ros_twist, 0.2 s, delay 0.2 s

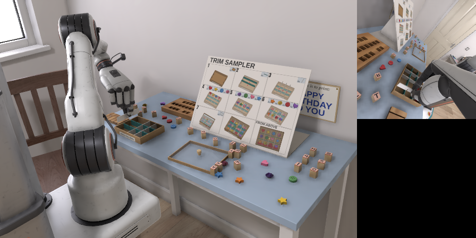R 444 354 76, -5 -7 -100, -10 -99 7, 0, tips 22 57 176, 24 76 178, 9 64 89, -14 60 80, -31 59 73. Base. Camera -289 -693 623, 63 64 -43, 68 -73 -8

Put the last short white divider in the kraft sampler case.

twist: {linear: {x: -0.006, y: -0.025, z: -0.016}, angular: {x: -0.05, y: 0.02, z: 0.01}}
gripper: {position: 0.000}
thumb: {thumb_x: 0.000, thumb_y: 0.000, thumb_z: 0.000}
index: {index_x: 0.000, index_y: 0.000, index_z: 0.000}
middle: {middle_x: 0.000, middle_y: 0.000, middle_z: 0.000}
ring: {ring_x: 0.000, ring_y: 0.000, ring_z: 0.000}
little: {little_x: 0.000, little_y: 0.000, little_z: 0.000}
cmd_vel: {linear: {x: 0.000, y: 0.000}, angular: {z: 0.00}}
